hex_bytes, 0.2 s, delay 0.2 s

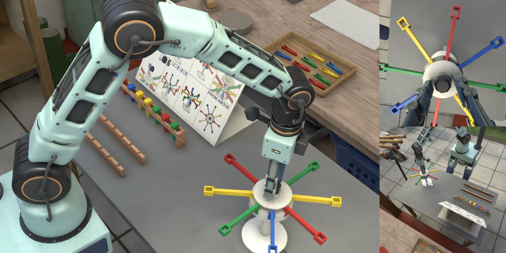R 195 932 748, -1 100 0, 43 1 90, 44. Base. Camera 1152, 0 71 70, 100 0 0

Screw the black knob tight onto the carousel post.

7FF803804800800800FFF800800800
